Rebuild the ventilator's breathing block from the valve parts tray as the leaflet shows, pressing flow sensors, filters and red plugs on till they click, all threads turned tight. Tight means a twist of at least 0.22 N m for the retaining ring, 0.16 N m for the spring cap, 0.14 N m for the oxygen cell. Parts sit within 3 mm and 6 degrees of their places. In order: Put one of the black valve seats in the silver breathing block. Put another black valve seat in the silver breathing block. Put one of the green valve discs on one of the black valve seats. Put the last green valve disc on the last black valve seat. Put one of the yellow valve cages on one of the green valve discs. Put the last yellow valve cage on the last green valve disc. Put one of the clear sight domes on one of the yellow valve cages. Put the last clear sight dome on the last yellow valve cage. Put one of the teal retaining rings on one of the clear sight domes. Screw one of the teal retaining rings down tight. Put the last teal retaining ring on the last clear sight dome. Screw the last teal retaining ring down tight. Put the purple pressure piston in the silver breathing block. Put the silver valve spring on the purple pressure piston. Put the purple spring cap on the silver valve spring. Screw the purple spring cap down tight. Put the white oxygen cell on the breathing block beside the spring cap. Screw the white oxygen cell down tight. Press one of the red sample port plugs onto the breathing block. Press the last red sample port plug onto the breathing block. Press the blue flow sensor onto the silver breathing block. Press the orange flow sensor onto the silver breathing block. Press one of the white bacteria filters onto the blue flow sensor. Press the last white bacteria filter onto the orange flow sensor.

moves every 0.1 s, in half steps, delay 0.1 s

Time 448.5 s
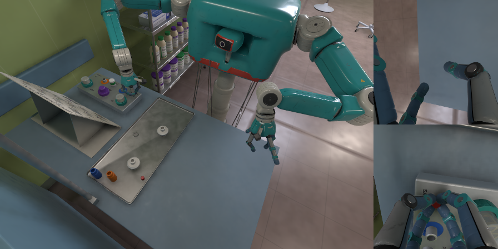C554 R430665426500600500408500462008t500491622i510500622m500512623r489500623e415574486 L570642333512592463403503477035t500525624i596500608m500476623r404500608e636593342

hold
R500490500t500511494i484500491m500483491r516500491
Rt500499500i499500500m500499500r501500500
Rt500498500i501500500m500501500r499500500
Rt500498499i502500499m500502499r498500499
R500494502t500498499i503500499m500503499r497500499
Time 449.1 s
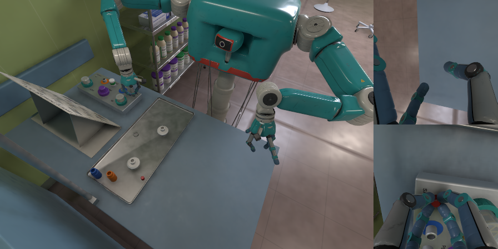C554 R430664426500600500407500462013t500488623i512500623m500514623r487500624e415573486 L570642333512592463403503477035t500525624i596500608m500476623r404500608e636593342

R500496502t500493499i507500499m500507499r493500499
Rt500492500i507500500m500505500
Rt500494501i505500501
R502494502i503500501m500502501
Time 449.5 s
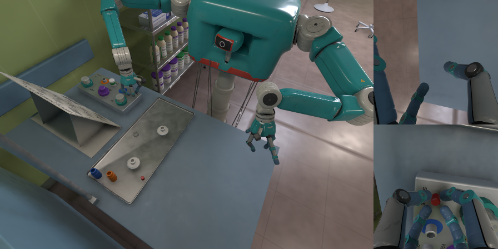C554 R430664426500600500407500462025t500481622i518500622m500519623r481500623e415573486 L570642333512592463403503477035t500525624i596500608m500476623r404500608e636593342

R502476500
R499454496t500498500i503500500m500502500r498500500
R493442472500496500500m500502500
R486442448500490500500
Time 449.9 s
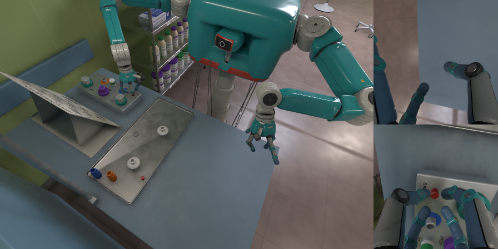C554 R429656423500600500408500461028t500479623i521500623m500521623r479500623e416570487 L570642333512592463403503477035t500525624i596500608m500476623r404500608e636593342

R482452429500488500500
R480464420500488500500
R480476418500488500500
R481484423500490500500
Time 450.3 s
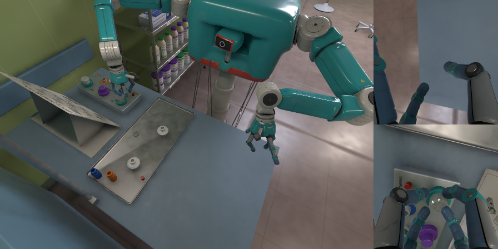C554 R425648407500600500412500453030t500478623i522500623m500522623r478500623e416571475 L570642333512592463403503477035t500525624i596500608m500476623r404500608e636593342

R486500440500492500500e507508444
R491512463e504512460
R497510485500498502500e504510482
R498504498
